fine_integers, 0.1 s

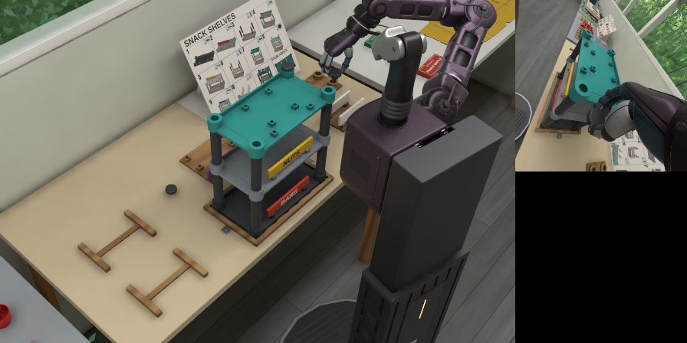R 363 -114 357, 2 2 -100, 24 97 3, 26, tips 13 20 104, 20 58 105, 5 58 105, -8 36 47, -18 35 43. Base. Camera -668 874 1405, 57 -41 -71, -58 -82 1
36312,-11361,35695,3794,31024,386,2563,1326,2007,10414,2007,5828,10491,508,5831,10471,-817,3586,4688,-1832,3473,4299,0,0,0

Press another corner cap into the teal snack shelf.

33556,-7425,37477,2037,31283,479,1068,1462,3409,10033,1905,5077,10299,505,5178,10271,-822,3597,4658,-1804,3476,4306,-2,-10,0
